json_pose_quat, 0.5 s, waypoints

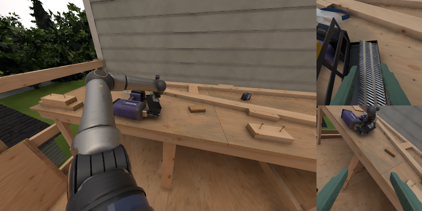R 395 -55 266, 11 90 -42, 94 4 33, 80. L 431 706 97, 26 75 -60, 95 -32 1, 42. Camera 86 78 427, 44 74 -50, 86 -51 0
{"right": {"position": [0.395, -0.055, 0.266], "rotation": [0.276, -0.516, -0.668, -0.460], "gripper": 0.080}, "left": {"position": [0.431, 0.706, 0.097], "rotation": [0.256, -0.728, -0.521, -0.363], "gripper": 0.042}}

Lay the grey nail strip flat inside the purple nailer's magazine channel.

{"right": {"position": [0.394, -0.055, 0.266], "rotation": [0.275, -0.516, -0.668, -0.460]}, "left": {"position": [0.425, 0.711, 0.089], "rotation": [0.258, -0.727, -0.522, -0.364], "gripper": 0.030}}
